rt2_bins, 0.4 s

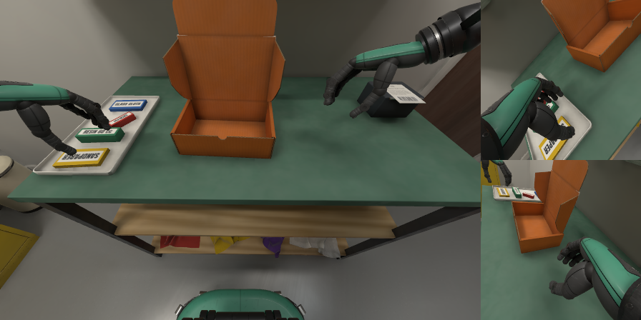R 541 -229 950, -20 30 -93, 71 70 7, 45, tips 15 17 124, 21 77 125, 4 76 125, -12 77 122, -28 80 109. L 474 328 918, 3 -7 -100, -93 37 -6, 65, tips 15 -7 125, 21 -87 126, 4 -87 125, -13 -88 121, -27 -90 109. Base. Head 0 33. Camera 216 0 1147, 64 0 -77, 0 -100 0

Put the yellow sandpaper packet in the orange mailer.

0 128 128 128 128 128 128 136 128 128 128 128 128 128 128 128 128 128 128 128 128 128 128 124 166 111 119 137 199 81 128 128 128 128 128 128 128 128 128 128 128 128 128 128 128 128 128 128 128 128
